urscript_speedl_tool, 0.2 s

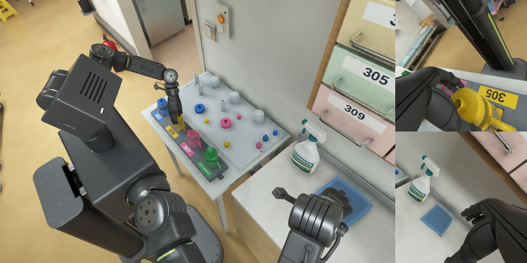R 204 620 187, 0 100 0, 80 0 60, 81, tips 13 -10 103, 18 89 104, 3 90 105, -11 90 102, -24 88 86. L -244 903 755, 0 100 1, -5 -1 100, 64, tips 13 0 105, 20 -77 105, 5 -76 105, -9 -35 50, -18 -34 46. Base. Camera 1009, -12 80 58, 99 15 0

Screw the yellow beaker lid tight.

speedl(in_tool([0.002, -0.001, -0.001, 0.00, 0.00, 0.00]), a=5) # right
rq_move(0) # right
set_thumb([0.000, 0.000, 0.000]) # right
set_index([0.000, 0.000, 0.000]) # right
set_middle([0.000, 0.000, 0.000]) # right
set_ring([0.000, 0.000, 0.000]) # right
set_little([0.000, 0.000, 0.000]) # right
speedl(in_tool([-0.001, 0.002, 0.004, -0.01, 0.02, -1.90]), a=5) # left
rq_move(55) # left
set_thumb([0.000, 0.000, 0.000]) # left
set_index([0.000, 0.000, 0.000]) # left
set_middle([0.000, 0.000, 0.000]) # left
set_ring([0.000, -0.004, -0.005]) # left
set_little([-0.005, -0.004, 0.003]) # left
set_base([0.000, 0.000, 0.00])
